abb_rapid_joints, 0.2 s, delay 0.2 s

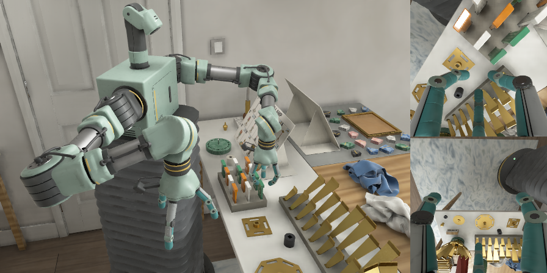R joints 117 86 -99 119 -127 131 77, 336 -452 372, 0 0 -100, 0 100 0, 142, tips 0 -82 147, 71 41 147, -71 41 147. L joints 85 19 -104 99 -124 91 155, 467 50 165, -1 1 -100, -20 98 1, 40, tips 0 28 146, 24 -14 146, -24 -14 147. Torso joints 433. Base. Camera 603 -1059 969, -27 83 -49, 95 30 -3
T_ROB_R: MoveAbsJ [116.8,85.6,-98.9,119.0,-127.5,131.4,76.8], vmax, fine, tool0;
T_ROB_R: g_MoveTo 142.1;
T_ROB_R: Set_thumb [0.0,-81.8,146.7];
T_ROB_R: Set_index [70.7,40.8,146.7];
T_ROB_R: Set_middle [-70.7,40.8,146.7];
T_ROB_L: MoveAbsJ [85.0,19.4,-103.6,98.8,-123.7,90.7,155.2], vmax, fine, tool0;
T_ROB_L: g_MoveTo 39.6;
T_ROB_L: Set_thumb [0.0,27.9,146.2];
T_ROB_L: Set_index [24.4,-13.6,146.4];
T_ROB_L: Set_middle [-23.9,-13.5,146.5];
Set_torso [433.3];
Set_base [0.0,0.0,0.0];

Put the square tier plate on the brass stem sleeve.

T_ROB_R: MoveAbsJ [116.9,85.5,-98.9,119.1,-127.4,131.5,76.9], vmax, fine, tool0;
T_ROB_L: MoveAbsJ [76.3,6.7,-104.6,83.7,-127.5,86.5,156.7], vmax, fine, tool0;
T_ROB_L: g_MoveTo 39.9;
T_ROB_L: Set_thumb [0.0,28.0,146.2];
T_ROB_L: Set_index [23.6,-12.9,146.5];
T_ROB_L: Set_middle [-24.1,-13.2,146.6];
